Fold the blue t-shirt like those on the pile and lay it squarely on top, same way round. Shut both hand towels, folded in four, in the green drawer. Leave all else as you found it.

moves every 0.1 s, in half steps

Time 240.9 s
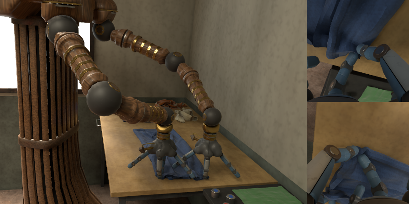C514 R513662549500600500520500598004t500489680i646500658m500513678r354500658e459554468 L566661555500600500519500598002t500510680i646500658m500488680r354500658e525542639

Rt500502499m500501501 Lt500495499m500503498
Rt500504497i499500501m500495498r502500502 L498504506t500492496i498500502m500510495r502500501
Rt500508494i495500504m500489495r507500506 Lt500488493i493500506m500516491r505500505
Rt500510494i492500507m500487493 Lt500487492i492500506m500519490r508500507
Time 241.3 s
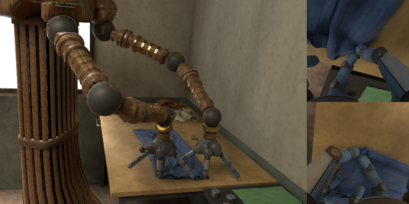C514 R514662549500600500520500598001t500491679i645500659m500512677r356500659e459554468 L566661555500600500519500598000t500508680i644500659m500488680r356500660e525542639

Ri492500506r508500506 Li492500506r508500506
Ri492500506r508500506 Li492500506r508500506
Ri492500506r508500506 Li492500505r508500506
Ri492500505r508500505 Li492500505r508500505
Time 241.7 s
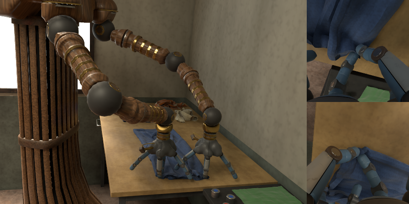C514 R514662549500600500520500598000t500491679i635500667m500512677r366500667e459554468 L566661555500600500519500598000t500508680i634500667m500489680r366500667e525542639

Ri492500505r508500505 Li492500505r508500505
Ri492500505r508500505 Li492500505r508500505
R499504502i492500505r508500505 Li492500505r508500505
Ri492500505r508500504 Li491500504r508500504
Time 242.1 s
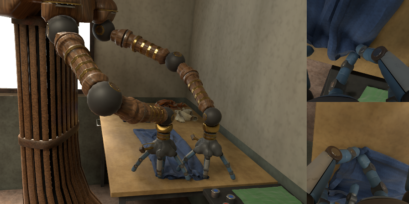C514 R514662549500600500520500598000t500491679i625500673m500511677r375500673e459554468 L566661555500600500519500598000t500508680i624500673m500489680r375500673e525542639

Ri494500503r505500502 Li491500504r504500502
Ri497500501r503500501 Lr502500501
Rr504500501 Lr503500501
Ri498500501r504500502 Lr503500501
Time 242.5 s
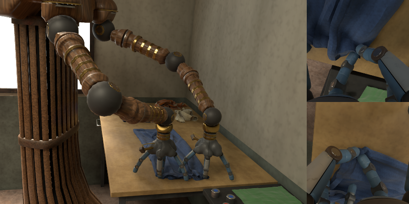C514 R514662549500600500520500598000t500491679i619500676m500511677r383500676e459554468 L566661555500600500519500598000t500508680i616500676m500489680r381500676e525542639

R498500503i496500501 L499498504
R498488503 L498488506r502500501
R499476504497500500500 L498476506497500500500
R498468506 L498468506
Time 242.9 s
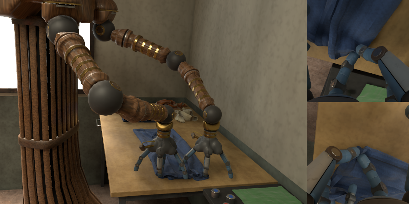C514 R514658549500600499520501598000t500492678i615500677m500511677r384500677e459553468 L566658556500600499519501598000t500508680i616500677m500489680r384500677e526541641

R496468509497500500500 L497466508497500500500
R496470509497500500500 L495468511497500500500
R498470510497500500500 L495468511497500500500
R496468512497500500500 L496468512497500500500e509480516
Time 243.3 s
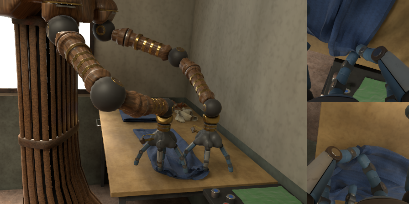C514 R513652551500600497520502598000t500492678i615500677m500511677r385500677e461550468 L566651557500600497519503598000t500508680i616500677m500489680r384500677e529537647

R497468515497500500500 L495470514497500500500
R494470515496500502500 L496470519497500500500
R495472518496500502500 L496470519496500502500
R495470521 L493470520
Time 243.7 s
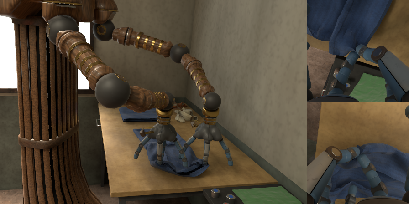C514 R512645554499600495520505598000t500492678i615500677m500511677r385500677e465547469 L565645561500600494519505598000t500508680i616500677m500489680r384500677e531532654

R495470521497500500500 L492470521
R492472521 L494470523497500500500
R491472523497500500500 L494472525e507484529
R493472524496500499500e526486516 L493472527497500500500e507482529
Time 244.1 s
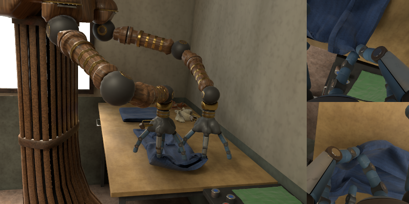C514 R511639558499600493520507598000t500492678i615500677m500511677r385500677e468545471 L564639565500600493519507598000t500508680i616500677m500489680r384500677e533528661

R493474527 L493472527e505484528
R492474529497500500500 L493472531498500503500e504488532
R491474530496500502500 L491474533498500503500
R491474530 L493474531497500500500
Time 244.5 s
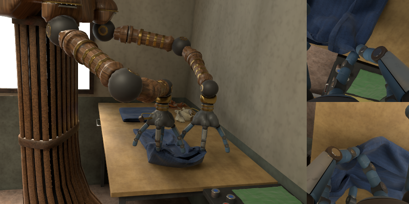C514 R510634564499600491520509598000t500492678i615500677m500511677r385500677e474543475 L563633572499600491519509598000t500508680i616500677m500489680r384500677e534523669

R490474532497500500500 L491476533497500500500
R490474535497500500500 L490476535
R490476535 L491474538497500500500
R490478535497500500500 L491476538496500502500e499488540
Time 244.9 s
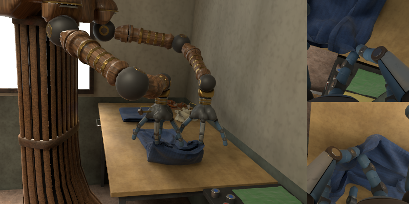C514 R508628571498599489520511597000t500492678i615500677m500511677r385500677e479543480 L561628579499599489519511598000t500508680i616500677m500489680r384500677e535520679

R489478536 L491478538e497488539
R488478538497500500500 L490478539499500502500e498486535
R488480538496500502500 L489480541497500500500
R488480538 L490480542
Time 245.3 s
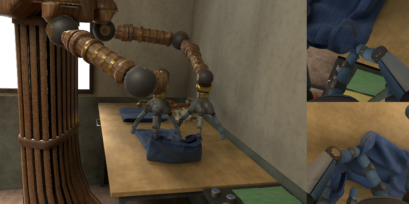C514 R506624579498599487520513597000t500492678i615500677m500511677r385500677e485542487 L559623587498599487519513597000t500508680i616500677m500489680r384500677e534516689

R489482541497500500500 L490480542499500502500
R487482542 L490480542498500503500
R487482542497500500500e530494541 L489482544e491492545
R487484542497500500500 L488484545497502500500e489490544
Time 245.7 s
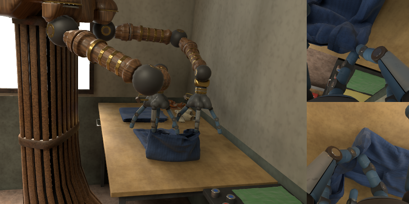C514 R504620588497599485520515597000t500492678i615500677m500511677r385500677e491542495 L557620597497599485519515597000t500508680i616500677m500489680r384500677e532513700

R487486542497500500500 L488486545e487492547
R487486542 L488486545497500500500e486496544
R486486544497500500500 L488486545e485492546
R486486544 L488486545497500500500e483496545
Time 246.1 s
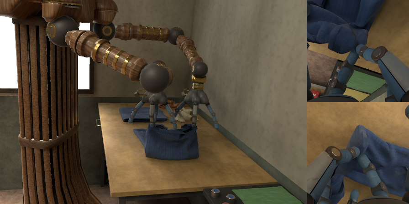C514 R501618598497598483520517597000t500492678i615500677m500511677r385500677e497542505 L555617607498599483519517597000t500508680i616500677m500489680r384500677e528511711

R486488544497498500500 L488488548
R486490544e529474549 L488488548499500502500
R483494545499500502500e532462552 L486492549498500503500e480496542
R486490544497500500500e527474553 L487492547e480492542
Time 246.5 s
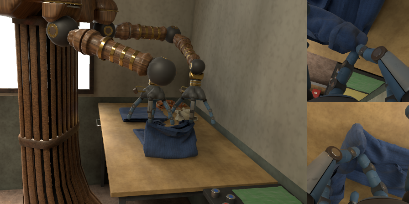C514 R498615608497598481519519596000t500492678i615500677m500511677r385500677e503537516 L553615618496598481519519596000t500508680i616500677m500489680r384500677e524509722

R488490545e518494551 L487492547497500500500e477496543
R486492544499500502500e513506548 L487494547e475500543
R486494544e512504550 L488494548497500500500e475500543
R485496543497500500500 L488496548e473498542
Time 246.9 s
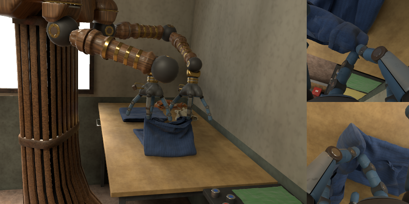C514 R496614618496598479519521596000t500492678i615500677m500511677r385500677e507537528 L551614628496598479519522596000t500508680i616500677m500489680r384500677e518508732

R485496546 L487496547499500502500
R485498546498500499500 L487498547499500502500
R486500544498500499500 L487498547
R485500546 L487500547497500500500
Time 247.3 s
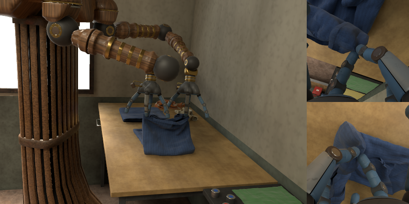C514 R494614627496597477519523595000t500492678i615500677m500511677r385500677e509537540 L548614638496597478519523596000t500508680i616500677m500489680r384500677e511507742

R487500540499500502500 L487500542e470500535
R491500520 L491500523
hold
R498498496501500498500
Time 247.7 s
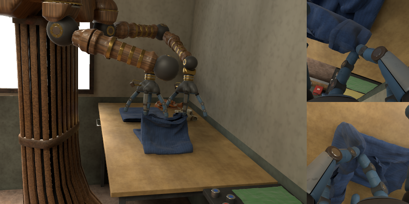C514 R492614633495597477519524595000t500492678i615500677m500511677r385500677e509538546 L547614644496597477519524595000t500508680i616500677m500489680r384500677e507507747

R498498496
hold
hold
hold
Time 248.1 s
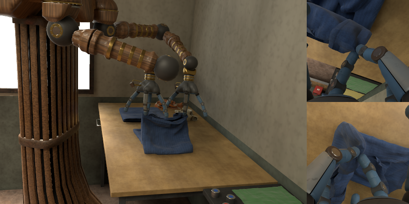C514 R492614633496597477519524595000t500492678i615500677m500511677r385500677e509538546 L547614643495597477519524595000t500508680i616500677m500489680r384500677e507507746

hold
R498498496
hold
L497496498
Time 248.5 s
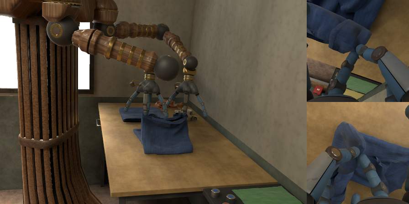C514 R492614632496597477519524595000t500492678i615500677m500511677r385500677e509538546 L547614643495597477519524595000t500508680i616500677m500489680r384500677e507507746

hold
hold
hold
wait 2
R491500516497500500500e508476527 L492498514497500500500
